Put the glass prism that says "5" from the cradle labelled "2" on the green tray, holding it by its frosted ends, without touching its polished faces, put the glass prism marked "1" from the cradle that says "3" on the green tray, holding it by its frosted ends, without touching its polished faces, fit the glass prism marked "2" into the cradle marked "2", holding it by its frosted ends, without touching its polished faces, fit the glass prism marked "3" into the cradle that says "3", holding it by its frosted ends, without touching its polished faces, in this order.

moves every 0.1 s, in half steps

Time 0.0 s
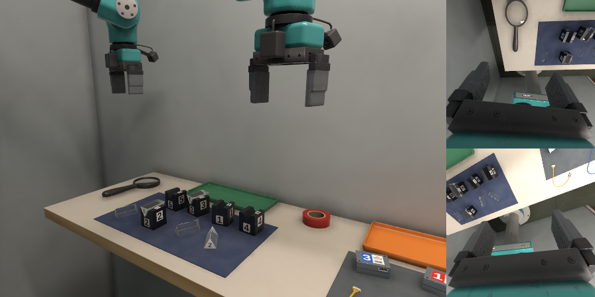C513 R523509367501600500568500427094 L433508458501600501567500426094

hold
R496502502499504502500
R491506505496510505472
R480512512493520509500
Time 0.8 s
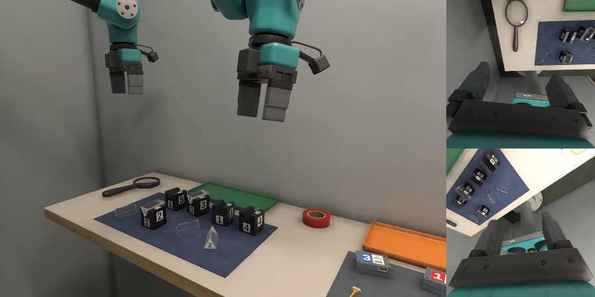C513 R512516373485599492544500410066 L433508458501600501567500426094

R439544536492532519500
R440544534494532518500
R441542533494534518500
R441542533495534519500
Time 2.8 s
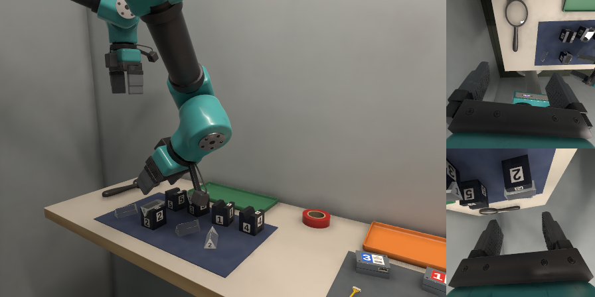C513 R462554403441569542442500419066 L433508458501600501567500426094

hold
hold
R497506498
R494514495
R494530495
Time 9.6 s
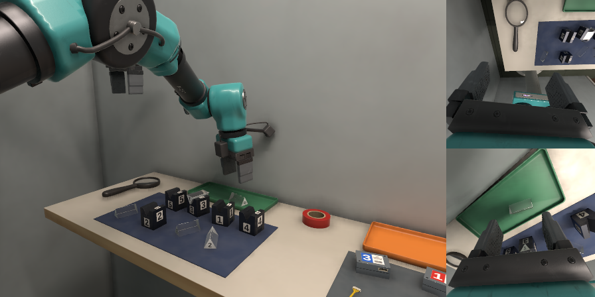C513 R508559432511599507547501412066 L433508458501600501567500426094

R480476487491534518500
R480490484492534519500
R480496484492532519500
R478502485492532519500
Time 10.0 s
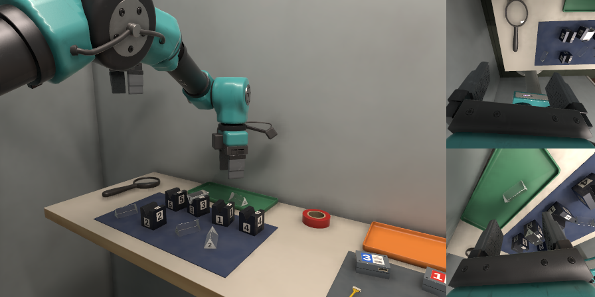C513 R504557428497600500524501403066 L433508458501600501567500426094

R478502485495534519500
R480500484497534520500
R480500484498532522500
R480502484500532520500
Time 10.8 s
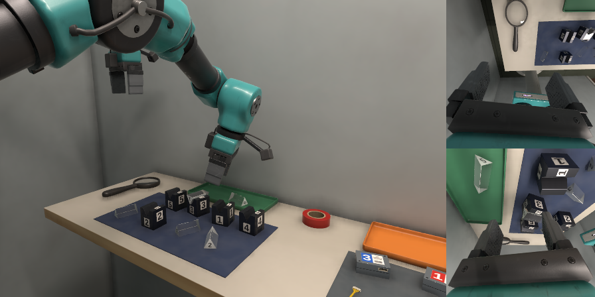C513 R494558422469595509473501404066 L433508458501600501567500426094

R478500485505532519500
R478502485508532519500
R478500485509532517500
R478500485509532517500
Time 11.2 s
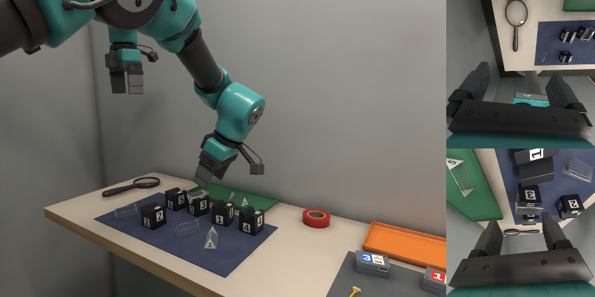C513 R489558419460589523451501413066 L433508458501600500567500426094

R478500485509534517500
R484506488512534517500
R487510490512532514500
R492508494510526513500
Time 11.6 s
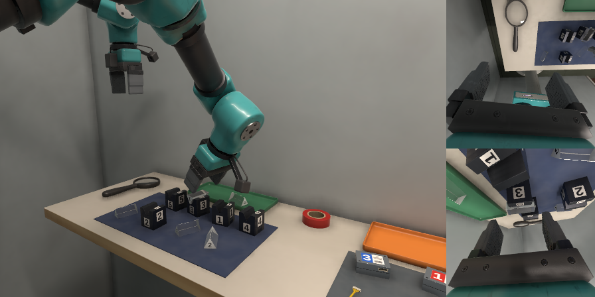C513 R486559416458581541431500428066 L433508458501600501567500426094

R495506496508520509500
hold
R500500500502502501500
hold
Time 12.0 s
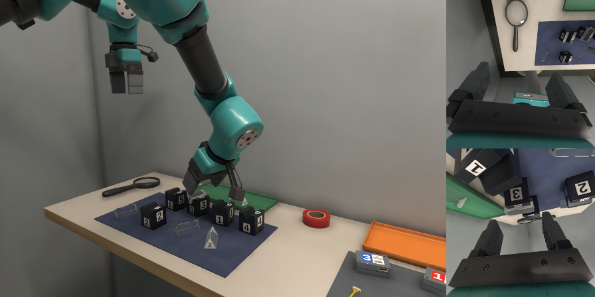C513 R485560416459579546426500432066 L433508458501600501567500426094

hold
R499516502
R499534502
R498546499
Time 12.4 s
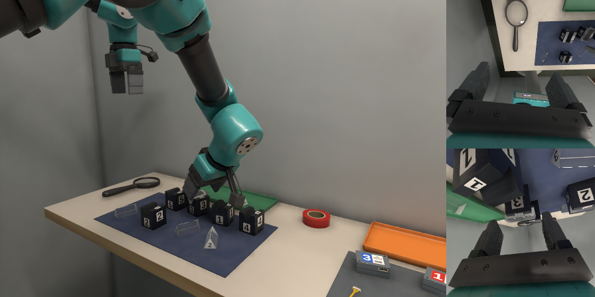C513 R485565416458579546426500432066 L433508458501600501567500426094

R498546499
R500532500
R500516500500500500478
R500508500
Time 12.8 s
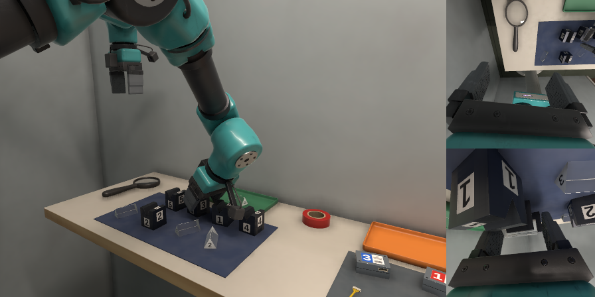C513 R485570416458579546426500432064 L433508458501600501567500426094

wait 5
R500502500
hold
hold
R501490498
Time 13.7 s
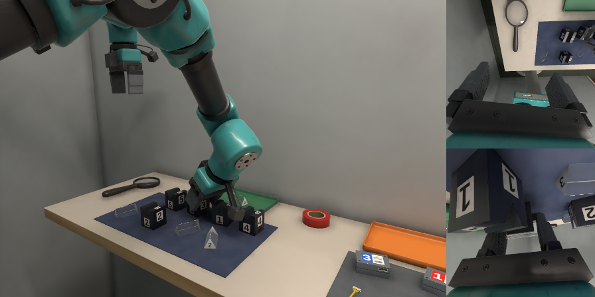C513 R485571416458579546426500432049 L433508458501600501567500426094

R501478498
R500466500
R499460502
R500460500
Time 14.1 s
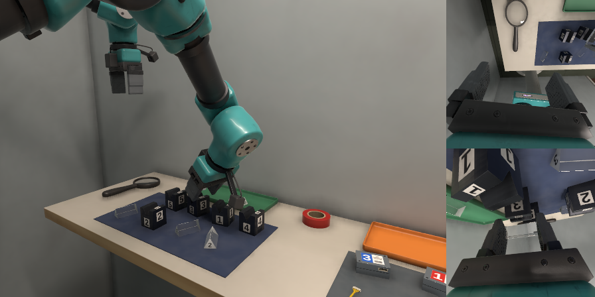C513 R485563416458579546426500432049 L433508458501600501567500426094

R500472500
R499486502
R500492503498498499500
R502496504494490495500
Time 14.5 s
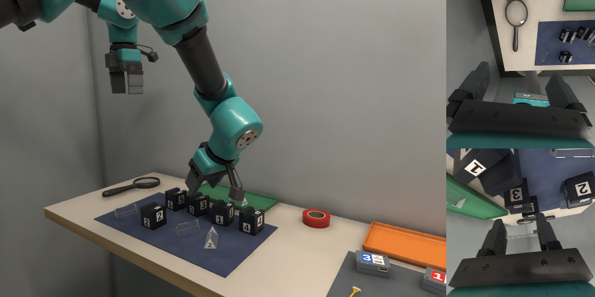C513 R485561416458579545427500432049 L433508458501600501567500426094

R504498508489480489500
R506498515485474483500
R507500521485470480500
R507500526485470480500
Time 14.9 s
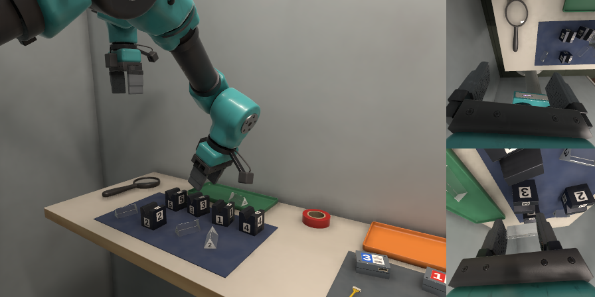C513 R487560420462588527443500418049 L433508458501600501567500426094

R508500529488470480500
R507498531489470479500
R508498529490470477500
R507498531492470478500
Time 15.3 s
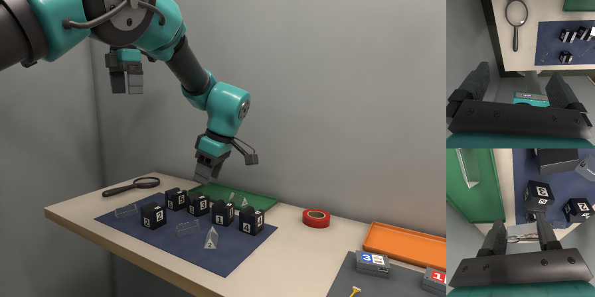C513 R488560425470595513460500408049 L433508458501600501567500426094

R507498531493470477500
R507498531493470477500
R507498531494470475500
R508500529496472476500
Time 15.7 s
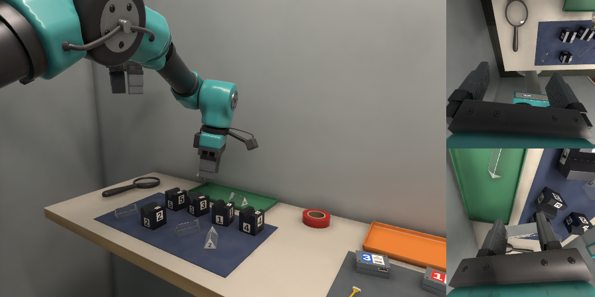C513 R490559433488599502484500401049 L433508458501600501567500426094

R505498532499470476500
R507498531499470476500
R505498532501470476500
R507498531503470477500
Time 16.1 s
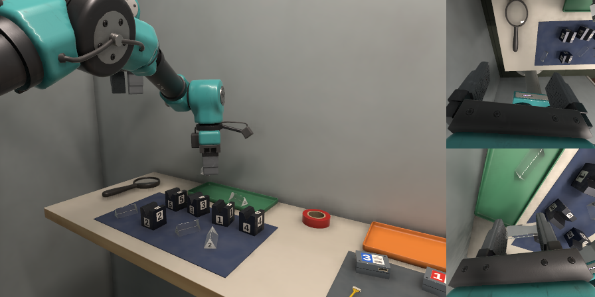C513 R491558440506600501507500400049 L433508458501600501567500426094

R507502531504470475500
R504514531504470475500
R502524530506470477500
R503536522507470478500
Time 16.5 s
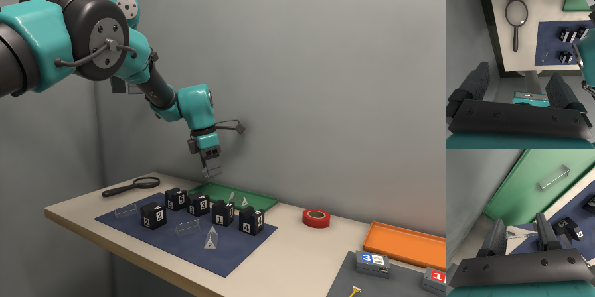C513 R492562446522597507530500404049 L433508458501600501567500426094

R504542518509472476500
R503536512508476481500
R499524507508480486500
R500512503
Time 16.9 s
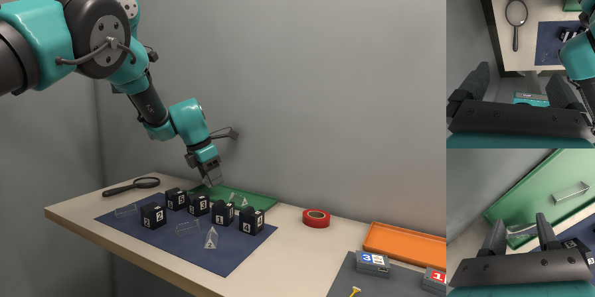C513 R493569448533593517545500411049 L433508458501600501567500426094

R500504500502496497500
hold
hold
R500516500499502502500
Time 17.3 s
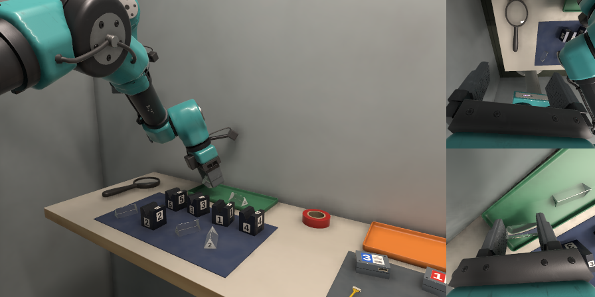C513 R493569449533593518546500411049 L433508458501600501567500426094

R498530499
R498534499
R500524500
R500518500
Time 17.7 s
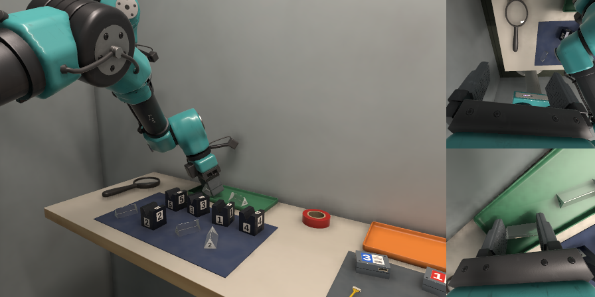C513 R493576448533593517545500411049 L433508458501600501567500426094

R500512500
hold
R500504500
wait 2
R500502500
R500502500500500500511
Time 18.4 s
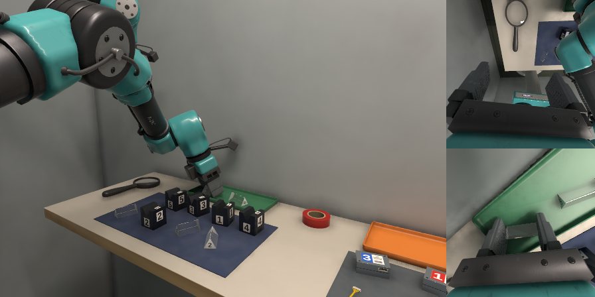C513 R493576448533593517545500411049 L433508458501600501567500426094

hold
R500500500
hold
R500496500
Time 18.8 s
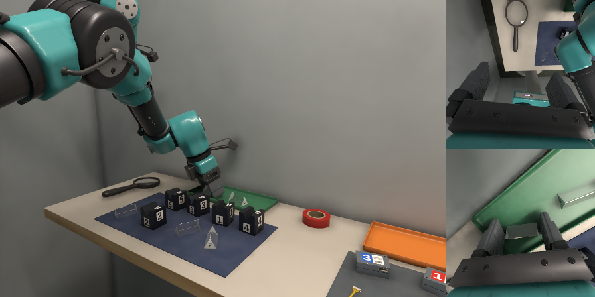C513 R493576448533593517545500411060 L433508458501600501567500426094

R500486500
R500472500500500503500
R499454492497504508500
R500442480493508512506
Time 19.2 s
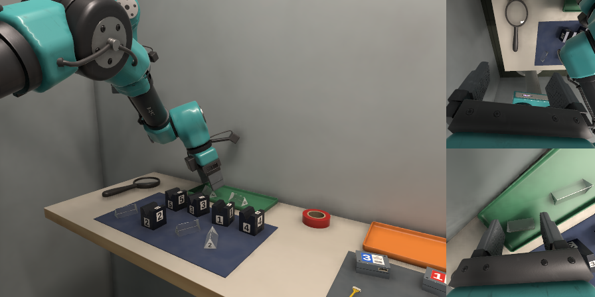C513 R492569447530594515544500410060 L433508458501600501567500426094

R500442462491512518500
R499456443490516525500
R498470428489518527500
R500484416488518529500
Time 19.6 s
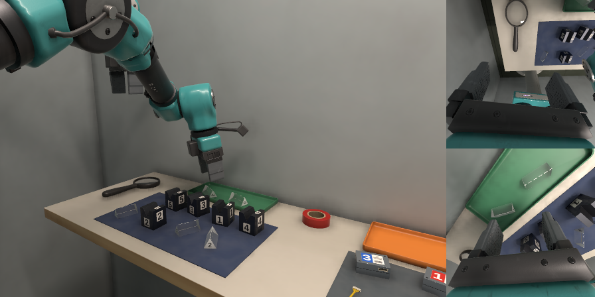C513 R492560434514599505533500405066 L433508458501600500567500426094

R499494408489518530500
R499502408492518529500
R496504408492518529500
R499506408491518531500
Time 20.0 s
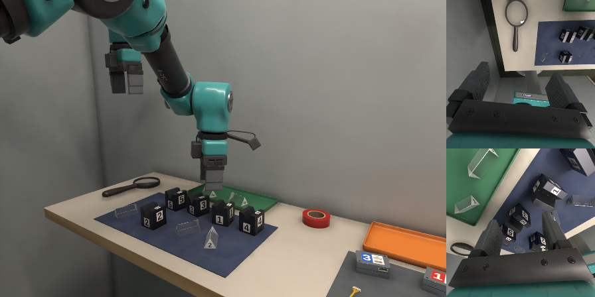C513 R492560417495600500521501402066 L433508458501600500567500426094

R498504409494518531500
R499504408494518531500
R496504411497518530500
R497506414497518530500
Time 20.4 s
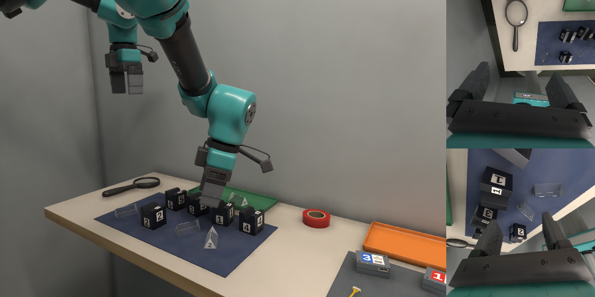C513 R491561397473596499508501400066 L433508458501600500567500426094

R497508426497518530500
R498512445499518530500
R497512465500514526500
R500508480501510518500
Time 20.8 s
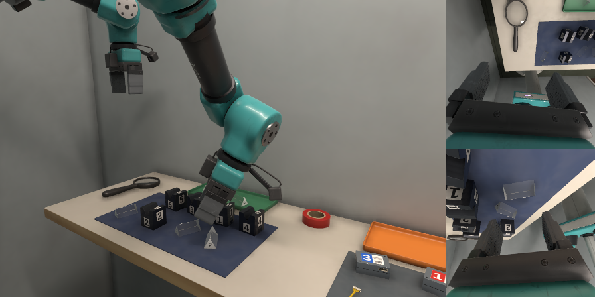C513 R490563385452588503495501400066 L433508458501600501567500426094

R501506493500506510500
hold
hold
hold
R500520500498500499500
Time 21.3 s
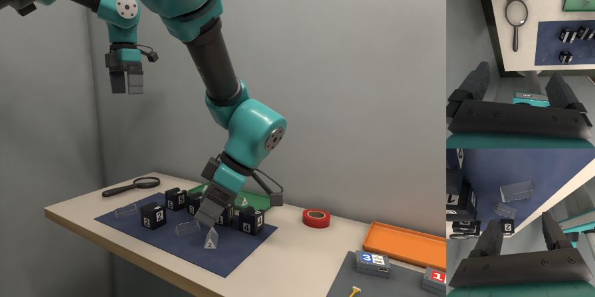C513 R490564384450586504493501400066 L433508458501600501567500426094

R498538499
R498550499
R501548498
R501536498
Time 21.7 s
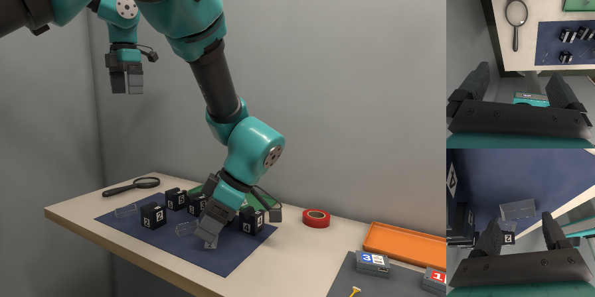C513 R490572384450587504493500400066 L433508458501600501567500426094

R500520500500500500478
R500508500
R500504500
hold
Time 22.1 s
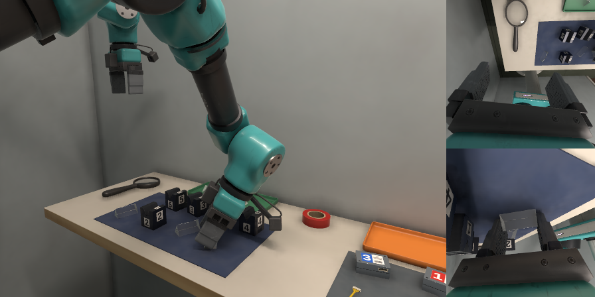C513 R490576384450587504493500400050 L433508458501600501567500426094

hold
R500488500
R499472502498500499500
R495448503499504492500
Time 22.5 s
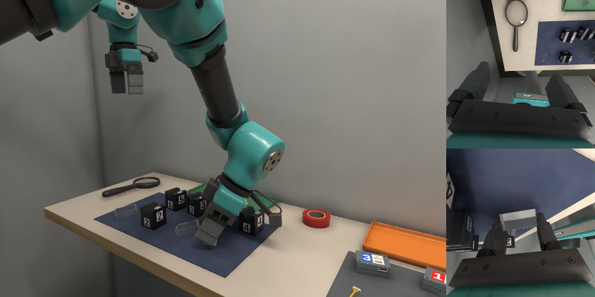C513 R490573384450587503493500400049 L433508458501600501567500426094

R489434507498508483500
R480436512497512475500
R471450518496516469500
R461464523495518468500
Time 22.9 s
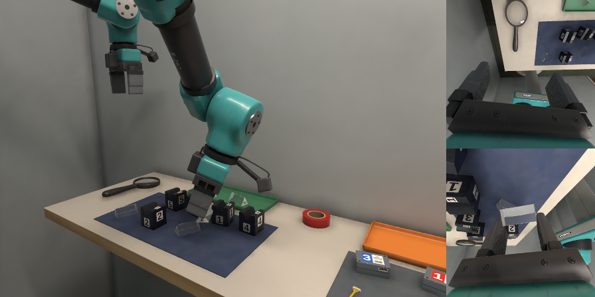C513 R487562386463593505485499401050 L433508458501600500567500426094

R455478528493518467504
R453490527492516465500
R453500527490516467500
R455504528490518467500
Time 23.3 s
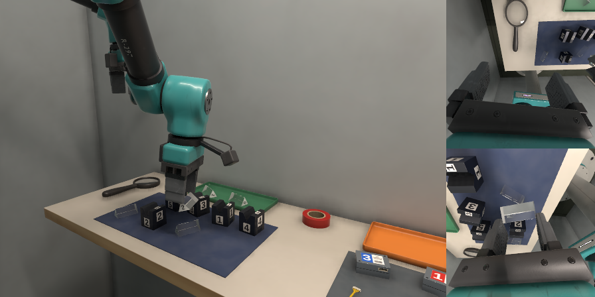C513 R477558391489599502473499404049 L433508458501600501567500426094

R453504527490518467500
R453504527489518469500
R453504527486518469500
R456506527486518469500
